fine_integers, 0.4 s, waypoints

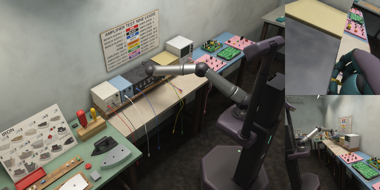R 698 168 906, 30 -13 -95, -4 -99 13, 0, tips 15 37 105, 19 56 109, 7 45 63, -11 43 56, -22 42 51. Base. Camera -482 1246 2113, 60 -46 -65, -65 -76 -6
69805,16756,90621,29748,-316,4592,0,1537,3748,10541,1879,5617,10891,650,4511,6279,-1060,4286,5619,-2244,4216,5083,0,0,0

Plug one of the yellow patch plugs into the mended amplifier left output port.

70329,16749,90574,29779,-217,4624,24,2062,5571,9335,2261,3615,9419,648,4513,6270,-1076,4296,5612,-2206,4221,5068,16,22,3
